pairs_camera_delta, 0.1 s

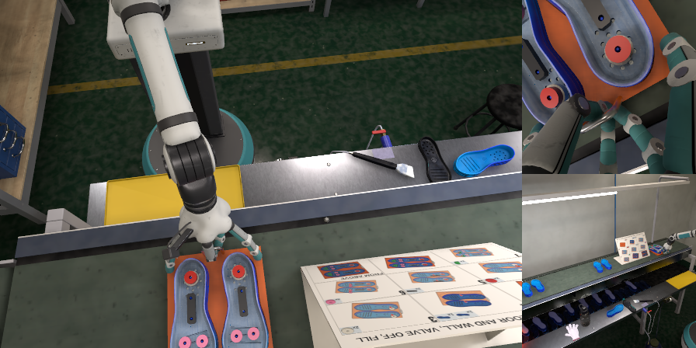R -100 159 720, 6 72 69, -13 -68 72, 1, tips 0 -5 142, 89 -29 145, 7 8 146, -7 8 147, -89 -29 145. Base. Camera 1035, 0 -43 -90

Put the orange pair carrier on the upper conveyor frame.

position x=+1 y=+0 z=+0 rotation rx=-0.1 ry=+0.0 rz=+0.0 grip=+12 thumb thumb_x=+0 thumb_y=-9 thumb_z=+2 index index_x=+7 index_y=-2 index_z=-3 middle middle_x=+3 middle_y=+5 middle_z=+0 ring ring_x=-4 ring_y=+6 ring_z=+0 little little_x=-7 little_y=-2 little_z=-3 | base forward=+0 left=+0 turn_left=+0.0
